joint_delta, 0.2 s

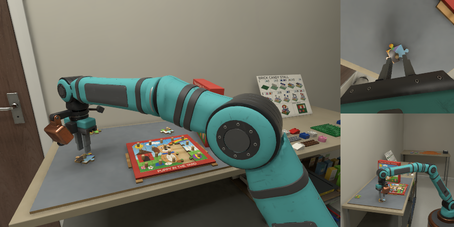R joints -58 30 63 0 87 -97, 538 752 61, 0 0 -100, -43 -90 0, 28. Camera -70 429 400, 95 0 -31, 0 -100 1

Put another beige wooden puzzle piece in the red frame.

R500503496500502500500
